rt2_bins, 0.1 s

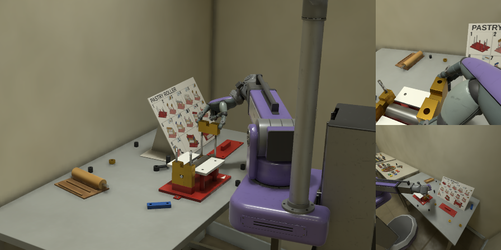R 397 -412 1081, 11 67 -74, 99 -17 0, 78, tips 15 2 123, 22 96 121, 5 94 123, -8 28 64, -17 31 56. Base. Camera -246 1617 1800, 32 -89 -32, -94 -34 1

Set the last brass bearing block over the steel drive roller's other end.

0 128 128 124 128 128 128 83 127 128 129 128 128 128 128 128 128 128 128 128 128 128 128 128 128 128
